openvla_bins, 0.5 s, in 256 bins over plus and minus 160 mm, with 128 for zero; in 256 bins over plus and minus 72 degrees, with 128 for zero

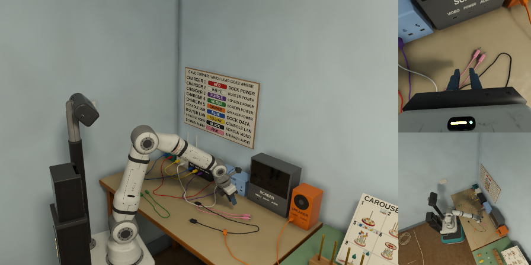R 161 331 1632, 35 77 53, 49 33 -81, 23. Base. Camera 970, 3 -93 -36

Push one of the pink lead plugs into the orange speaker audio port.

163 149 115 126 184 150 53 128 128 128
